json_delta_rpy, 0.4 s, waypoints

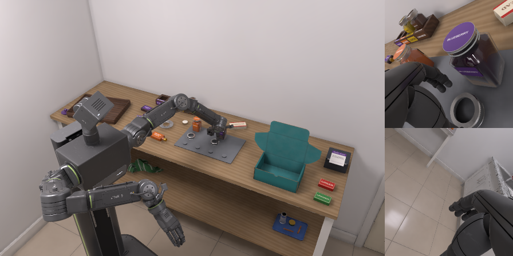R 575 -65 312, 0 0 -100, 100 0 0, 81, tips 13 -10 103, 18 89 104, 3 90 105, -11 90 102, -24 88 86. L 158 761 51, 0 0 -100, 88 -48 -1, 66, tips 13 0 105, 20 -78 105, 5 -79 105, -8 -34 56, -18 -33 50. Base. Camera 1141 -597 1348, -53 61 -59, 77 64 -2

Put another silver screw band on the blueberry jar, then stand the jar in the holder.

{"right": {"position": {"x": -0.1, "y": -0.1, "z": 0.0}}, "left": {"position": {"x": 0.6, "y": 2.9, "z": -25.8}, "rotation": {"roll": 0.0, "pitch": -0.1, "yaw": 0.0}, "thumb": {"thumb_x": 0.3, "thumb_y": 0.1, "thumb_z": 0.0}, "index": {"index_x": 0.3, "index_y": 0.1, "index_z": 0.0}, "middle": {"middle_x": 0.0, "middle_y": -0.2, "middle_z": 0.0}, "little": {"little_x": 0.4, "little_y": 0.3, "little_z": -0.4}}, "base": {"forward": -0.2, "left": 0.2, "turn_left": 0.0}}
